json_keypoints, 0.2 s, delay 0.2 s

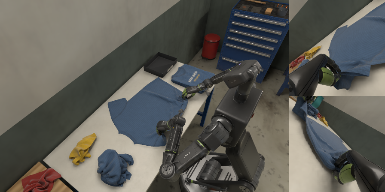R 426 -235 16, 28 26 -93, 69 62 38, 10, tips 16 38 122, 21 62 125, 4 65 125, -12 62 121, -28 63 109. L 368 215 124, 0 0 -100, -98 -18 0, 0, tips 15 -42 123, 21 -55 125, 4 -54 125, -12 -51 122, -28 -53 110. Base. Camera -40 863 1294, 45 -52 -73, -80 -60 -6
{"right": {"points": [392.2, -266.2, 127.0, 415.3, -244.9, 10.2, 436.2, -226.0, 21.8], "thumb": [16.1, 38.1, 122.0], "index": [21.1, 62.0, 124.5], "middle": [4.3, 65.2, 125.0], "ring": [-12.5, 61.7, 121.4], "little": [-28.0, 63.3, 109.5]}, "left": {"points": [368.3, 215.3, 243.6, 358.4, 213.3, 123.6, 378.1, 216.9, 123.6], "thumb": [15.0, -42.1, 122.7], "index": [20.6, -55.4, 125.1], "middle": [4.0, -54.4, 124.6], "ring": [-12.3, -50.5, 121.7], "little": [-27.7, -52.6, 109.5]}, "base": [0.0, 0.0, 0.000]}

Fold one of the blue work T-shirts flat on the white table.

{"right": {"points": [389.5, -268.1, 123.9, 414.6, -245.1, 8.2, 431.3, -229.9, 17.4], "thumb": [16.1, 40.4, 122.0], "index": [21.1, 58.9, 124.1], "middle": [4.3, 61.7, 124.0], "ring": [-12.5, 58.6, 121.4], "little": [-27.0, 60.6, 109.5]}, "left": {"points": [368.5, 215.3, 243.5, 358.5, 213.3, 123.6, 378.2, 216.8, 123.5], "thumb": [16.2, -47.7, 120.8], "index": [20.2, -50.2, 123.3], "middle": [4.1, -52.9, 123.9], "ring": [-12.3, -51.2, 121.7], "little": [-27.5, -53.3, 109.5]}, "base": [-0.1, 0.0, 0.000]}
